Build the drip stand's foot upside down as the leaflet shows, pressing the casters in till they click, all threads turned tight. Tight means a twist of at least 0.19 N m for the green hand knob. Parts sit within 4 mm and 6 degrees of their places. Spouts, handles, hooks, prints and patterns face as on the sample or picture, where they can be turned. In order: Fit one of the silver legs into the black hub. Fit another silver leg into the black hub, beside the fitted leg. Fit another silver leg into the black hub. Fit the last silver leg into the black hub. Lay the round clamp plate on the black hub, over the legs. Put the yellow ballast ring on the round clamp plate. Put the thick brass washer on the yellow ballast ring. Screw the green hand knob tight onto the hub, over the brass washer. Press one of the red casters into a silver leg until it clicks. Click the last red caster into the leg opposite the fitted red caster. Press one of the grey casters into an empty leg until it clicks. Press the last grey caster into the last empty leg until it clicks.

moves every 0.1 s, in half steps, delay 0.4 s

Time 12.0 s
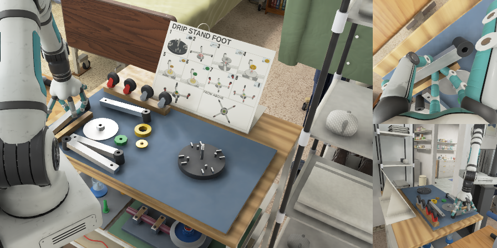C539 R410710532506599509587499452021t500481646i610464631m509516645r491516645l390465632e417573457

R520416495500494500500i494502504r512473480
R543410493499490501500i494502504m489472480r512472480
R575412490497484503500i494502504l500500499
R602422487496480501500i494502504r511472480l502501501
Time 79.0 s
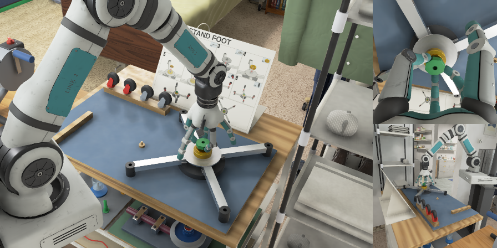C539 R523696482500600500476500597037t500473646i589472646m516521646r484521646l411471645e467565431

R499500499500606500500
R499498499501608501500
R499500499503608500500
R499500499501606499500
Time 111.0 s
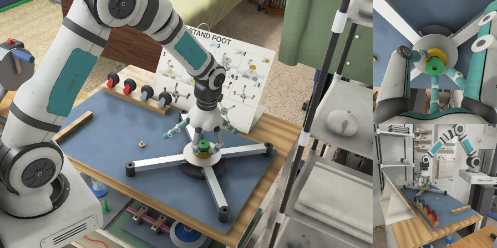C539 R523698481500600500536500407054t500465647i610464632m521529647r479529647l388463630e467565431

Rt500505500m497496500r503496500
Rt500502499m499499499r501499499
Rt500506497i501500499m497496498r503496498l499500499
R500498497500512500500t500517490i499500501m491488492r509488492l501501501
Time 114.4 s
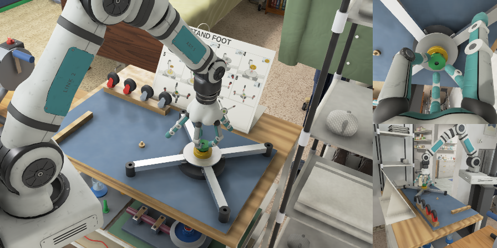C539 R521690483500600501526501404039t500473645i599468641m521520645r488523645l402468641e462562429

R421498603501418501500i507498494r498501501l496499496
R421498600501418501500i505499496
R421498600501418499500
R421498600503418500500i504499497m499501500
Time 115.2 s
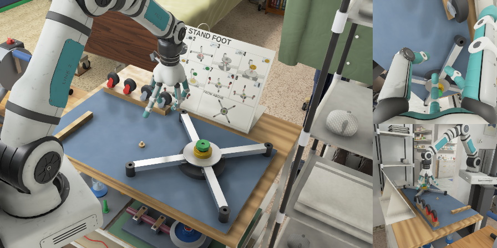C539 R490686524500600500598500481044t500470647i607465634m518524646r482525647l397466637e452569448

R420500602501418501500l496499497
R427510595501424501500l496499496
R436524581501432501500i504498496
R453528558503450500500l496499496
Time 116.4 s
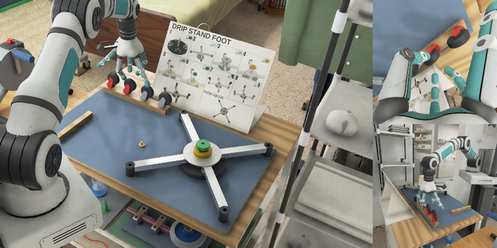C539 R456692569500600501551500586044t500470647i612464630m517525646r482525647l392465633e440595473

R487512498495498491500i502499498
R490518495495498491500
R495526494
R499528496i501500499
R502528496
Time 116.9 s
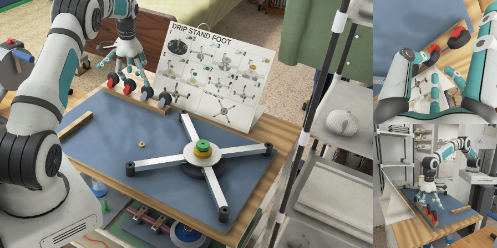C539 R455693569503600499550500586044t500470647i611464631m518524646r482524647l392465633e439597474

R502528496
R502528496
R502528496m500501500
R500520497t500504500m498498500r502497500
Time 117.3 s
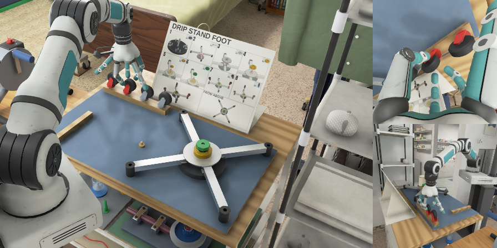C539 R454699569506600496550500587043t500470647i613463629m517524646r482524647l392465633e438600476

R500512497t500507500m496495500r504494500
R500506497t500510500m494492500r506492500
Rt500511500m493491500r507490500
Rt500503498m499498499r502497498
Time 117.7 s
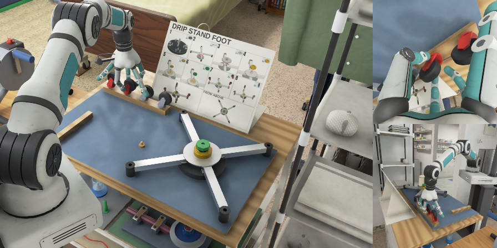C539 R455706569506600496550500587043t500471647i611464631m517524646r483524647l392465633e438603477

Rt500516489i499500501m493490492r508489491l498499498
Rt500529477i496501503m486480482r515479481l501500500
Rt500534473i494502505m483476479r518475478l503501503
Ri493502506r516475480l505501504
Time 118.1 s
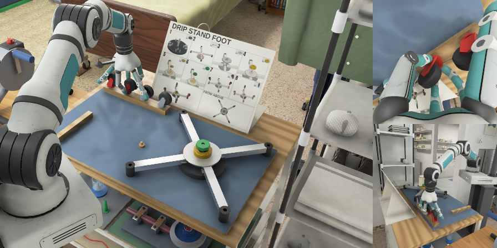C539 R455706569506600497550500587028t500478648i611464631m513518647r487518648l392465633e439604477

Rt500533475i494502505m485475481r515474480l504501503
Ri494502505
R500490497r515473479l503501502
R500482497
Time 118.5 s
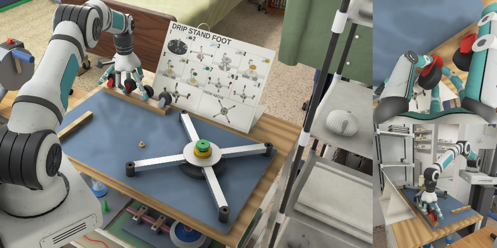C539 R455707569506600496550500587024t500480644i606466635m511517644r490518645l396466637e439604477

R500466494500502500500l502501501
R502446487500506500500r514473479l503501502
R503436465501522499500m486474480l504501502
R507442434501542499500r514472479l504501503
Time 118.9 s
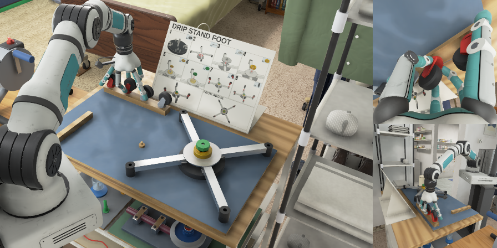C539 R455706569506600496550500587024t500480644i601467639m511517644r490518645l399467639e439603477

R512460404500560500500
R515480385499572501500
R516494376500580500500l498499498
R516498373500584500500
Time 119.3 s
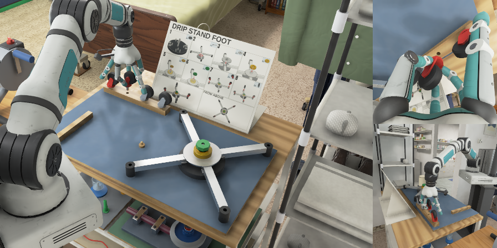C539 R455696564506600496559499580024t500480644i600468640m511517644r489518645l403468641e438591471

R516498370500584500500
R516498370499582501500
R516498370499582501500m487473480r513472479l495499497
R517498372500584500500
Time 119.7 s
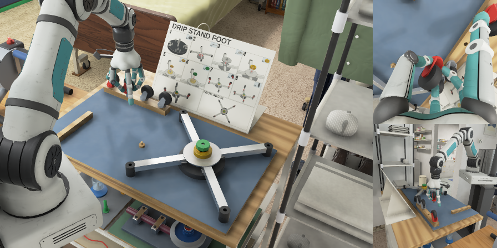C539 R458692540503600495592499538024t500480644i600468640m510517644r489517645l404469643e440573456

R517498372500584500500
R514498372499584499500
R514498372497582500500
R516498373499582501500
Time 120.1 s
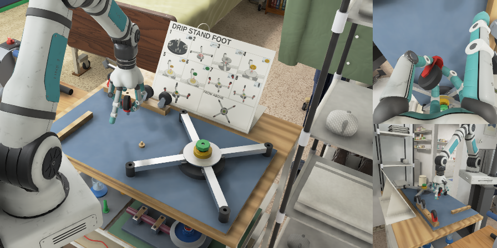C539 R462692513499600495597500478024t500480644i600468640m511517644r489517645l405469643e441561440

R516502382500576500500m488473480r512471479
R512506396499566499500
R510510425497548500500
R506512459497528500500
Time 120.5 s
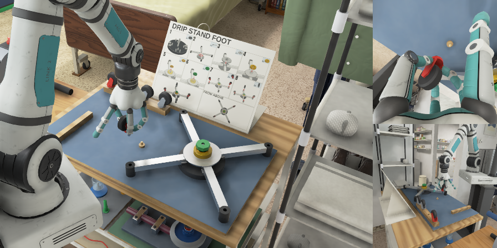C539 R465692482495600497560500420024t500480644i600468640m511517644r489517645l401468641e440553424

R502510482499512499500
hold
hold
Rm489473481
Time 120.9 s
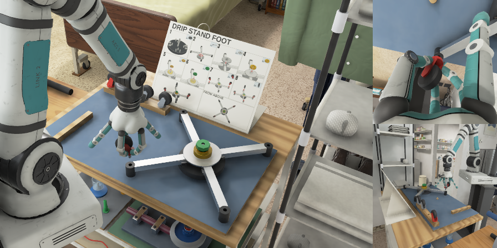C539 R467694467494600498528500404024t500480644i600468640m510517644r489517645l401468641e440550416

R501500499500498500500
R501502499
R501506499500498503500
R501508499r511471480
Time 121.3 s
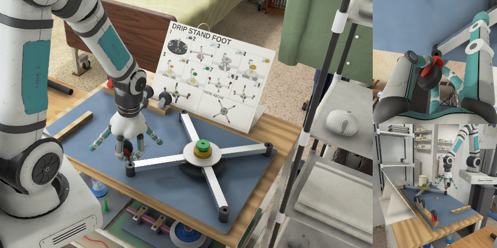C539 R467695466495600498525499403024t500480644i600468640m511517644r489517645l401468641e440550416

R501510499
R501508499
R500506497
R500506497m490472481
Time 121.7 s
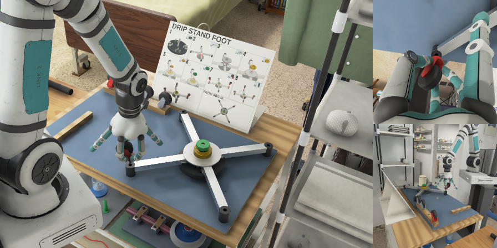C539 R468697466494600497527499404024t500480644i600468640m511517644r489517645l401468641e441551417

R500508497
R500510497
R500510497
R500510497
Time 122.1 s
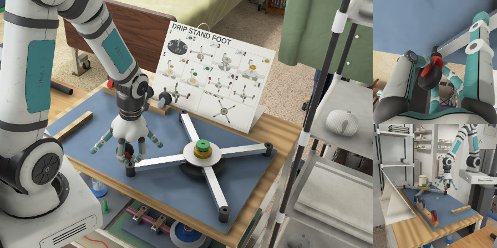C539 R468699466494600497527499404024t500480644i600468640m511517644r489517645l401468641e442552419

R500510497
R500510497
R500508497501500499500m491472481r510471480
R500512497
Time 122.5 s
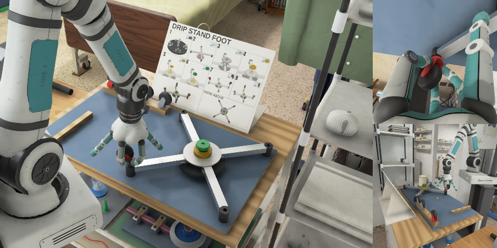C539 R468701466494600498527499404024t500480644i600468640m511517644r489517645l401468641e443553421

R500516497
R501520499m484476481r518475480
R500524497
R501500499
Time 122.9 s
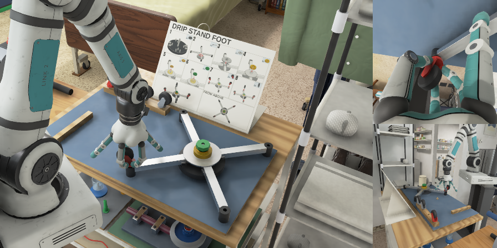C539 R468702466494600498527500404024t500480644i600468640m511517644r489517645l401468641e444553422

hold
hold
hold
hold
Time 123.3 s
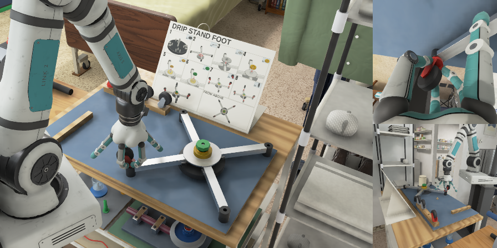C539 R468702466495600498527500404024t500480644i600468640m510518644r490518645l401468641e444553422

hold
R500500497t500531477m486476482r515475480
Rt500516491m493488493r508487492
Rt500499500m499500500r500499500
R500498497m500501500r500501500
hold
R500496497t500500499m501500500r500500499
R500494497m501501500r499501500
R500490497t500498500m502502500r498502500
R500482497t500498500
R500460497
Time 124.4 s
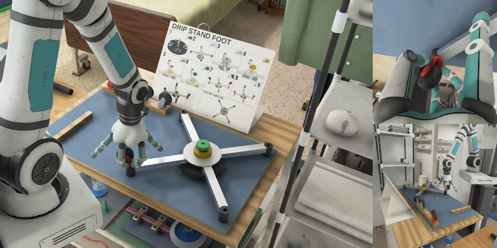C539 R468702466494600498527500404028t500478645i600468640m510519644r489519645l401468641e444553422

R500440500500498500500t500498500i504499497m502501500r498502500l496499497
R497432506500494500500t500497501i506498496m503501501r497502501l492497493
R494436517500488500500t500497502m504502502r496502501
R487454545500474500500t500497502i509497493l493498495
